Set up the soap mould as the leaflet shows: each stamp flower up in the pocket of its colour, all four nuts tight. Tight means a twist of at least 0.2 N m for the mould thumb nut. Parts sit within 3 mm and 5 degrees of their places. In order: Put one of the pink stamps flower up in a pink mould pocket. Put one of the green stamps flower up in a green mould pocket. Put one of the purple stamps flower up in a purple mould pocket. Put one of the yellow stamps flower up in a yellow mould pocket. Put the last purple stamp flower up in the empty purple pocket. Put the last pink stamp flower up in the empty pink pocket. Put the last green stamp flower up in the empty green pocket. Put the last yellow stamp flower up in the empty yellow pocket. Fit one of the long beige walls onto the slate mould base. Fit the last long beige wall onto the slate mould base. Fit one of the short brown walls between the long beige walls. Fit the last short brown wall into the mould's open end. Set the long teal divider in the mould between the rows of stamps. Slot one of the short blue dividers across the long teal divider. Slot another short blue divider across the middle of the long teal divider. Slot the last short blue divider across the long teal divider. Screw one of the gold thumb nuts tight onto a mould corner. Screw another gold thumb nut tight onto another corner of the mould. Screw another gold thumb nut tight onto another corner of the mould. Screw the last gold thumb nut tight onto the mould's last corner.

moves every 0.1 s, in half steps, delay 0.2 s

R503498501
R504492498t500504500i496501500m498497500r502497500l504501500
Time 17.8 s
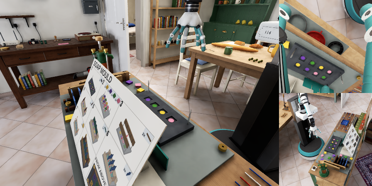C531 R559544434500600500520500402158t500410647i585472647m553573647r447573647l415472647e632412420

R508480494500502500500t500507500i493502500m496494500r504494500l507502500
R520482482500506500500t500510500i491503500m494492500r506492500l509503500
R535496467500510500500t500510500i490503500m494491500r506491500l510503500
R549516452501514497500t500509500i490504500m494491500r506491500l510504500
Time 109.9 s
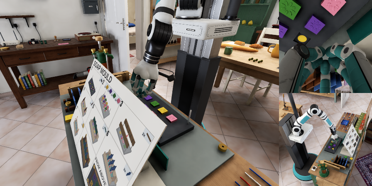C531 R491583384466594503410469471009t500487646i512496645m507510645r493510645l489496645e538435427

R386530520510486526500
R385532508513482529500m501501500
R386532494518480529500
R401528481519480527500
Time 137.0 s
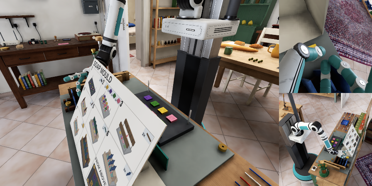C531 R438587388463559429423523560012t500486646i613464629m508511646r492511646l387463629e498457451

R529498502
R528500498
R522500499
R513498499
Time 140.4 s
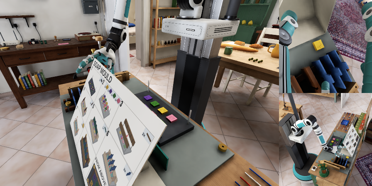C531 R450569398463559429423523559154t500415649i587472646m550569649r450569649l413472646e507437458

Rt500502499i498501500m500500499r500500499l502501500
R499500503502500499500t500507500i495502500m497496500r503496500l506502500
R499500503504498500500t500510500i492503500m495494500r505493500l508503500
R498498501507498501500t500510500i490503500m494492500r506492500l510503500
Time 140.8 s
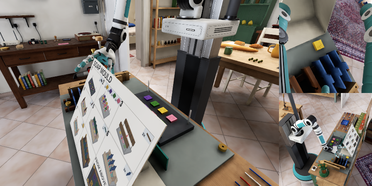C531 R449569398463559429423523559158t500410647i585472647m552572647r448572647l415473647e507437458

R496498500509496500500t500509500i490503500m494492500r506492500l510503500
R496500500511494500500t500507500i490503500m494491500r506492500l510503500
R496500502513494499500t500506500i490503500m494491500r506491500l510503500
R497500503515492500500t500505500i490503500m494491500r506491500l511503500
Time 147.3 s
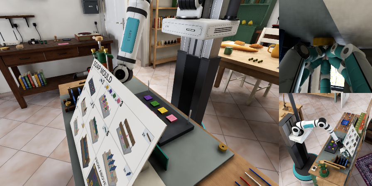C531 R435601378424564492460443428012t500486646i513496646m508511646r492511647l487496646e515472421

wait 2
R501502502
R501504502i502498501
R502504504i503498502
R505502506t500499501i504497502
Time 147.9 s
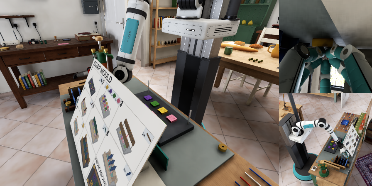C531 R435602378424564491460443428011t500487646i511497645m508512647r492511647l487496646e515472421

R510502508t500498501
R514502511i504496503
R519502513504500498500t500497502i505495503
R524502514507502497500
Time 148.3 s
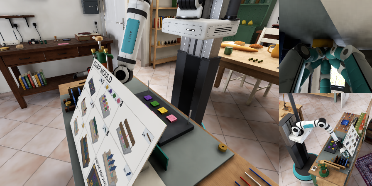C531 R437602380424564492460443428011t500487646i511498645m508512647r492511647l487496646e515471421

R526502515511504495500t500497502i506495503
R527502516513506494500i506494504
R531502519516506491500t500496502
R533502520517506488500t500496501i507494504
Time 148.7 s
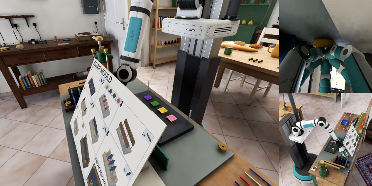C531 R442602382426567499456450425012t500487647i511497646m508512647r492511647l487496646e518469420

R533502520520508487500
R533502520523512483500i508493504
R533502520523512479500i509493504
R536502521522510477500
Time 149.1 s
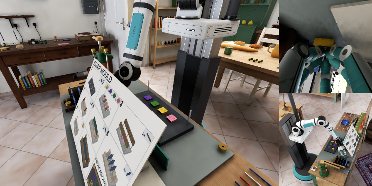C531 R448602386432572513448464423013t500485647i511496646m508512647r492511647l487496646e521467418

R536502521520510476500i510494504
R533502520517508475500t500501500i511495504
R532502518512506477500t500502499
R533502520510506483500i512496505
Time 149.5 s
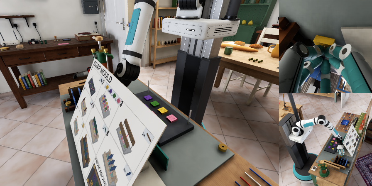C531 R456602390447580528438486423014t500484647i511495645m508512647r492511647l487496646e522466418

R532502518507504486500
R530502513505504487500t500501500
R527502507503504488500i512495506
R526502504502502490500i513496506
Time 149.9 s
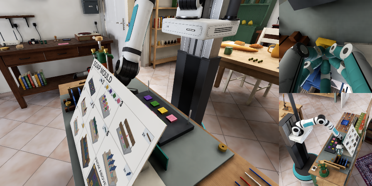C531 R463602393458584534434498425013t500485647i512495645m508511646r492511647l487496646e522464418

R523504503501500493500
R519504503
R514504502501500497500i513496506
R510502502
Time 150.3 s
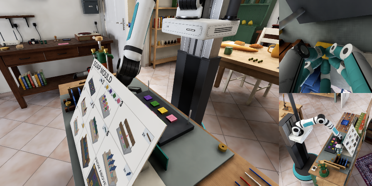C531 R467602393462586534434500425012t500486647i512496646m508511646r492511647l487496646e523463418

R506496504i514495506
R504486505
R502474504
R499464503i502500501
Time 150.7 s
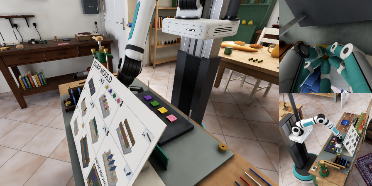C531 R468600393462586535434501425012t500486647i523492651m508511646r492511647l487496646e524462418

R501472502i492504497
Ri489504496
R501498502i491503496
hold
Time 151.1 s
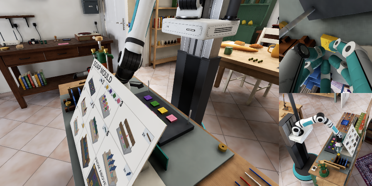C531 R468596393462586535434501425012t500486647i518494649m508511646r492511647l487496646e525458419

R500496504499502498500t500499500i499500499m501501500r499501500l498499500
R500490504495504498500t500495500i504499499m503504500r497504500l495498500
R497482503489508494500t500492500i507498500m505507500r495507500l492497500
R494482505480514489500t500490500i510497500m507509500r493509500l490496500
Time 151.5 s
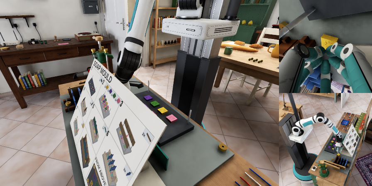C531 R468595393464587533432500426017t500483647i515495646m509513646r491513647l484495646e525457420

R492488510471520484500t500489500i512496500m507510500r493510500l489496500
R492494510468522482500t500489500i511496500m507510500r493510500l489496500
R491498509469524481500
R491500509471524480500
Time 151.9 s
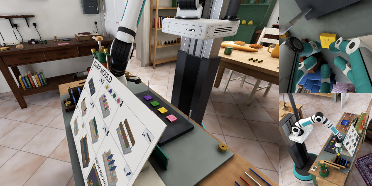C531 R467593394477595521423495436040t500472647i526491646m516522646r484522646l474491646e520451427

R491502509474520481500
R493502508479516483500i501500500
R496504506486512489500
R497502503491506495500
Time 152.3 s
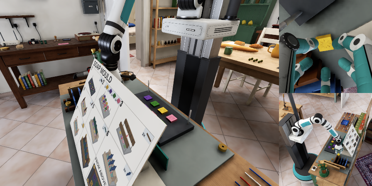C531 R465594395493600504413496451049t500468647i530490647m519526646r481526647l470490646e515449433

hold
hold
hold
R502512504
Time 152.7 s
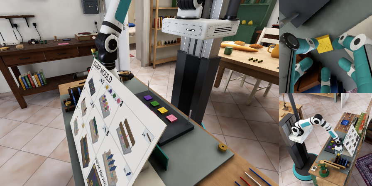C531 R465595395494600501412496452049t500468647i531490647m519526646r481526647l470490646e513450434

R502528504
R501538502499502498500
R501540502
R502532504
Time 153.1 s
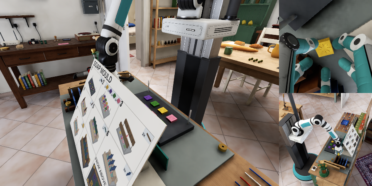C531 R465601395495600501412497453049t500468647i531490647m519526646r481526647l470490646e512454433

R501518502501500502500
R501506502
R501500502500500500500
hold
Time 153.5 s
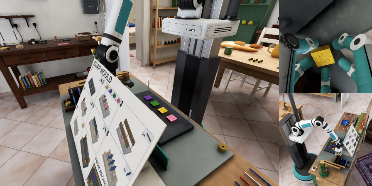C531 R465605395495600502412496453049t500468647i531490647m519526646r481526647l470490646e511458432

hold
Rt500504500i497501500m499498500r502497500l502501500
Rt500508500i493502500m497495500r504494500l506502500
Rt500510500i490503500m495492500r506492500l509503500
Rt500506500i493502500m493491500r506492500l510504500
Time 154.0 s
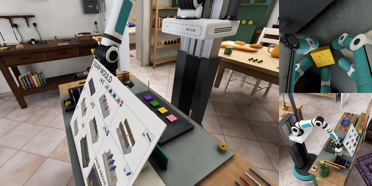C531 R465605395495600502412497453041t500473647i527491647m518524646r483523647l472491646e511458432

Rt500506500i495502500m497497500r503496500l504502500
Rt500503498i497501498m499499499r501497498
Rt500506497i491503496m496495497r504493496l508503496
Rt500509495i486504493m492490494r508488493l513504493
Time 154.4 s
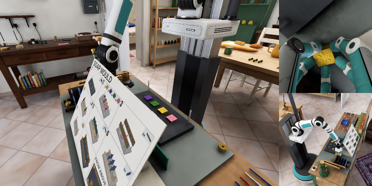C531 R465605395495600502412497453034t500476648i524492648m516521647r485521648l475492648e511458432

Rt500510495i485504492m491489493r509487492l515504492
Ri486504493
hold
Ri487503494m493491495r508488493l514505493
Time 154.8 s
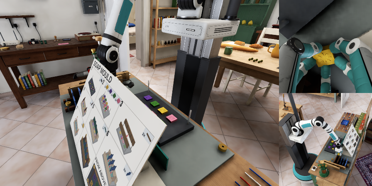C531 R465605395495600502412497453032t500477646i522493646m515519646r486520646l476492647e511458432

Rt500508496i489502495m494493496r507490494l512504494
Rt500507497i491501496m495495497r505491496l510503495
hold
Rm494495497
Rr506491495
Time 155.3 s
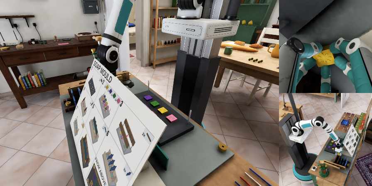C531 R465605395495600502412497453032t500477646i523493646m515519646r486520647l476492647e511458432

R502490504
R502474504
R501454502
R503438501500498500500i491500496m494495497l511504495
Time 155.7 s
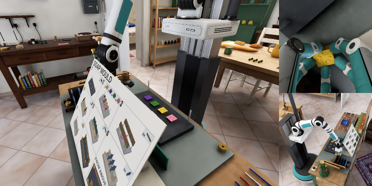C531 R465602395495600502412497453032t500477646i523493646m515519646r486520647l476492647e511456432

R507424501500490500500
R512414503499476498500
R522410505501460497500
R534416507501442497500t500508496i488500495m492494495r507489494l513504493
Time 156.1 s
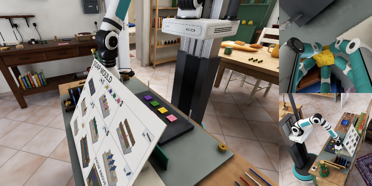C531 R467585395495600501419497442032t500477646i523493646m515519646r486520647l476492647e516444436

R546432506501426497500t500509496i487501494m491493495r508488493l514505493
R553454507501416497500i486501494m491492495r508487493l515505493
R556476508499412498500
R556492508500410500500t500510496m491493495
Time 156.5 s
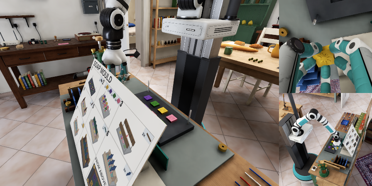C531 R476573396496600499455498410032t500477646i522493646m515519646r486520646l476492646e525431441

R558506507500408500500
R558518507500410500500
R555532506498414501500
R551548506498418501500
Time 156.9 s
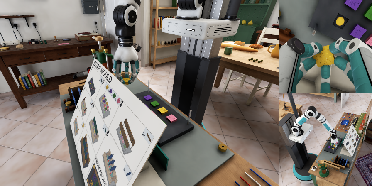C531 R489574397497600497522498403031t500477647i522493646m514519646r486520646l476492646e530427441

R543562507498428501500
R529572507498446501500
R516566506498468501500t500510495i487500494l516505492
R508552503
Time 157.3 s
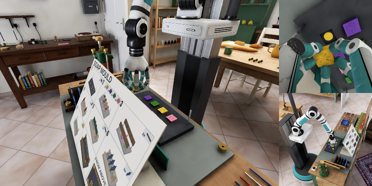C531 R498589397499600495571497429031t500477647i522493646m514519646r486520646l476492647e528433435

R503532503500498500500
Rt500507497i492498497m494497498r506491496l511504495
R501500502
R501498502498500501500r506491495l512504494
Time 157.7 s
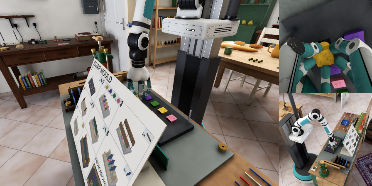C531 R499595397499600495573497431032t500477647i522493646m514519646r486520647l475492647e525439432

Rr506490495l513504494
hold
R499502503
R500512504
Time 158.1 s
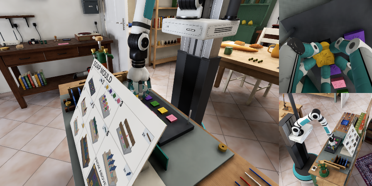C531 R499595397499600494573497431032t500477647i523493646m515520646r486520647l476492646e525439432

R502518504
R501518502
R501514502
R501510502
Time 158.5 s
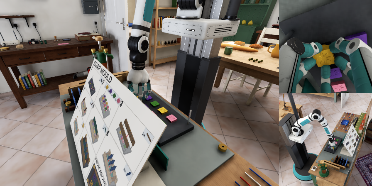C531 R499599397499600495573497432032t500477647i523493646m515520646r486520647l476492646e524442430

R501506502
R501504502
hold
hold
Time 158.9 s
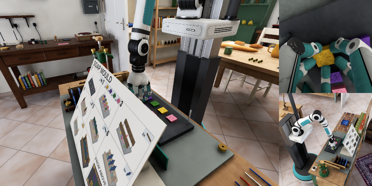C531 R499601397499600494573497431032t500477647i523493646m515520646r486520647l476492646e523443430

Rt500506497i493499497m494498497r505492496l511503495
Rt500502499i498500499m498499499r502497499l504501499
Rt500499500i501500500m500501500r500501500l499500500
Rm500501500
Rt500499500i501499500m501501500r499501500
Rt500499500i501499500m501501500l499500500
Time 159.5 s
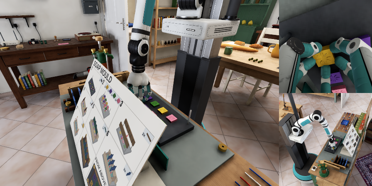C531 R499601397499600494573497431034t500476647i524493646m515520646r485521647l474492647e523443430

Rt500497500i503498500m502503500r498502500l497499500
Rt500492499i507497500m503505500r497504499l494498499
Rt500492499i507497500l496498499
Rt500495500m501502500r498502500l498499500
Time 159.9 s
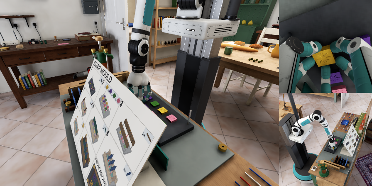C531 R499601397499600494573497431040t500473647i526492646m517523646r483523647l471491647e523443430

Rt500499500l501500500
hold
Rt500501500
hold
Ri501500501
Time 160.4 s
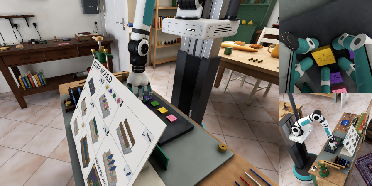C531 R499601397499600494573497431047t500469646i530490646m518525646r481525647l470490646e523443430

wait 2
R502482504t500496500i506498501m503504500r498503500l496499500
R500462504t500492501i510497501m505507501r496506500l493498501
R499436507t500493500i507498500m504506500l493498500
R498420514i503499499
R491420533501504497500
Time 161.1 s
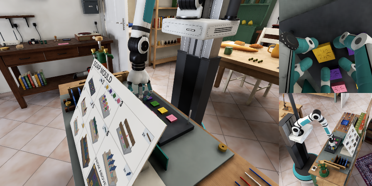C531 R499596398499600494573497431056t500464647i536488647m521529647r479529647l466489647e526437433

R483432556504508494500i499500500
R473448587506510493500
R467464611506512493500
R463480624506512493500
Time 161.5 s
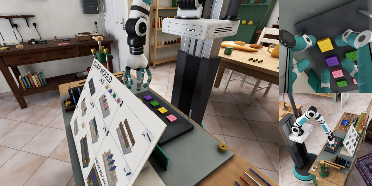C531 R495578410502600496569496428061t500461646i537488647m523531646r477531647l463488646e528426445

R463492628507514492500
R461502629508514494500
R461510629508514494500
R461514629508514494500
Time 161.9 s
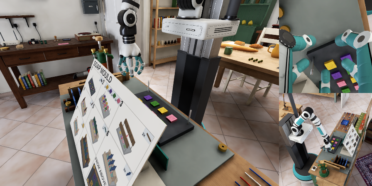C531 R487576437507600500561496421061t500461646i537488647m523531646r477531647l463488646e522422459

R462518626508512494500
R467522611508512494500
R474526593507510497500
R482528563505508498500
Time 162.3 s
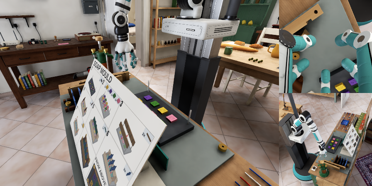C531 R480579461512599503554496416061t500461646i537488647m523531646r477531647l463488646e514426472

R490526535
R497516517
R500504504503500501500
hold
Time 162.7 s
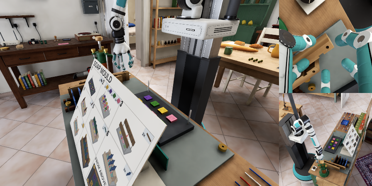C531 R476585473514599505550497413061t500461646i537488647m523531646r477531647l463488646e508430476

hold
R501514502
R501530502
R501540502
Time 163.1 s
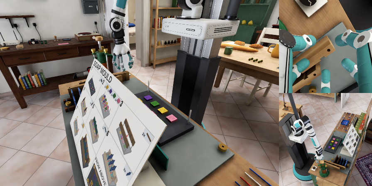C531 R476585473514599506550499413061t500461646i537488647m523531646r477531647l463488646e507431476

R500542500
R500534500
R503522501
R503510501
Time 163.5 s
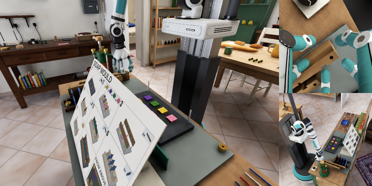C531 R476594473514599506550498413061t500461646i537488647m523531646r477531647l463488646e502437475

hold
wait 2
Rt500503500i496501499m498498500r502496499l503501500
Rt500506500i493503499m496495500r504494499l506502500
Rt500509500i490503500m494492500r506491500l509503500
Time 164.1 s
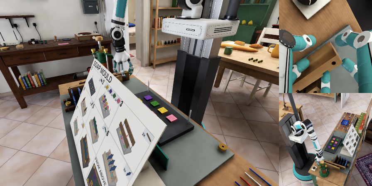C531 R476597473514599506550499413059t500463646i536488647m522530646r478530647l464488646e501439475

Rt500511500i489504500m493491500r507491500l511503500
Rt500511500i489503500m493490500r499501500l511504500
Rt500511500i489504500m497495500l511504500
Rt500501499i496501498m498496498r503495498l504502498
